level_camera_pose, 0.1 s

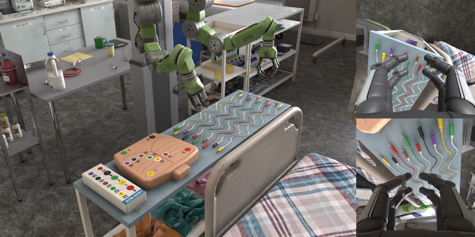R 75 691 1380, 31 94 13, -38 0 93, 15, tips 18 -15 147, 18 16 147, -18 16 147, -18 -16 147. L 449 714 1784, 4 100 -4, 92 -5 -38, 33, tips 18 25 147, 18 -24 147, -18 -24 146, -18 24 147. Base. Camera 855, -2 48 88, 100 3 0
R519673595531594513462500593015t500500500i500500500m500500500r500500500 L612679696504600496592495462033t500500500i500500500m500500500r500500500 B500500500

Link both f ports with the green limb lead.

R519673595532594513462500593015t500499500 L609683692520596520588491454038t500502500i500497500m500497500r500503500
